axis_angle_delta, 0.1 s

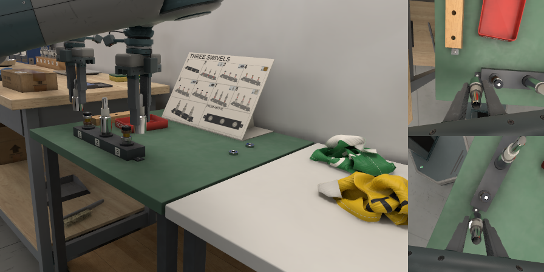R 503 -195 115, 0 0 -100, 93 37 0, 33. L 478 148 116, 0 0 -100, 28 -96 0, 33. Base. Camera 47 -940 323, 65 71 -28, 74 -67 4

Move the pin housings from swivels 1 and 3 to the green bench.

right position: 0.3 -4.2 -4.2; rotation: -0.31 0.05 -0.95 1.6; gripper: 0.0
left position: -0.3 4.2 -4.2; rotation: 0.00 0.01 -1.00 9.0; gripper: 2.3
base: 0.0 0.0 0.0
